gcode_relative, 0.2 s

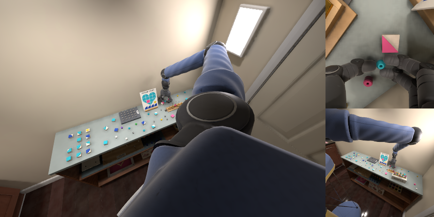R 531 -845 3, 2 -5 -100, 99 12 1, 8, tips 0 -18 158, 15 16 160, -15 10 160. Base. Head -58 48. Camera 96 -79 879, 35 -57 -75, -85 -52 0

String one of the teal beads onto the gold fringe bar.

G91 G1 X-1.3 Y0.8 Z10.0 A0.0 B0.0 C0.0 S5.5
